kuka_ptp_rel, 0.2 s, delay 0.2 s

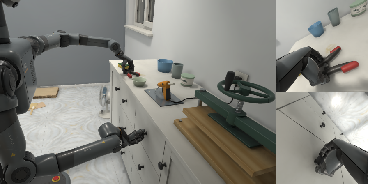R joints 2 13 -14 92 -149 33 2, 617 -87 82, 97 21 7, 0 34 -94, 33, tips 17 19 124, 26 70 125, 6 68 125, -14 63 121. L joints 65 78 -71 58 -87 46 -162, 695 472 251, 3 -10 -99, -94 -35 0, 49, tips 18 -13 124, 27 -79 125, 6 -78 125, -15 -75 121. Torso joints 495. Camera 298 -844 689, 32 86 -40, 94 -32 6

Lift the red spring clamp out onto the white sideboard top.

R: PTP_REL {A1 0.09, A2 -0.03, A3 -0.01, A4 -0.12, A5 0.00, A6 0.00, A7 -0.01}
R: GRIP(62.8)
R: SET_thumb({thumb_x 0.0, thumb_y -1.4, thumb_z 0.8})
R: SET_index({index_x 0.3, index_y 3.0, index_z 0.8})
R: SET_middle({middle_x 0.0, middle_y 3.7, middle_z 0.0})
R: SET_ring({ring_x -0.1, ring_y 4.8, ring_z 0.2})
L: PTP_REL {A1 -0.09, A2 -0.23, A3 0.01, A4 -0.34, A5 0.07, A6 -0.09, A7 -0.17}
L: GRIP(34.8)
